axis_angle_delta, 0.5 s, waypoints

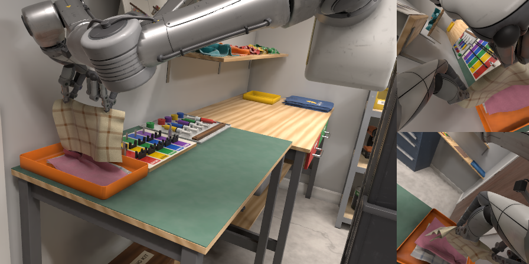R 594 226 210, 10 0 -99, 0 100 0, 0, tips 15 31 134, 20 42 131, 7 49 68, -11 47 60. L 736 207 210, 23 0 -97, 0 100 0, 0, tips 17 -40 135, 18 -54 135, 7 -48 68, -11 -46 60. Base. Camera 11 885 434, 40 -87 -29, -89 -45 11

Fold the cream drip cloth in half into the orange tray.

right position: 0.1 4.2 0.1; rotation: 0.71 -0.70 -0.03 0.1; thumb: 0.3 2.9 -1.1; index: 0.3 -1.7 -1.0; middle: 0.0 -0.1 0.1; ring: 0.0 0.0 0.0
left position: 0.0 4.2 0.1; rotation: -0.12 0.99 0.07 0.5; gripper: 0.0; thumb: 0.4 -3.0 -1.4; index: 0.6 3.0 -1.6; middle: 0.0 0.0 0.0; ring: 0.0 0.2 0.2
